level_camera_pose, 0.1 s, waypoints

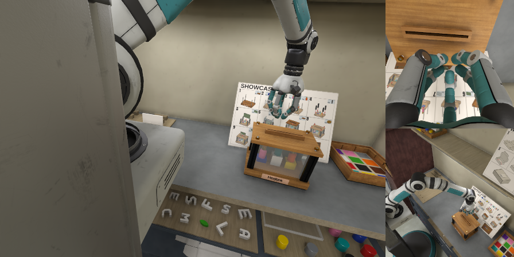R 355 251 644, 0 100 0, -35 0 93, 20, tips 0 -18 146, 17 -6 146, 11 15 147, -11 15 147, -18 -5 147. Base. Camera 486, 3 46 89, 100 -6 0
R589563411500600500465500593020t500500500i500500500m500500500r500500500l500500500 B500500500

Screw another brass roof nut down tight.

R583565415500600500418500557020r501499499l501501499
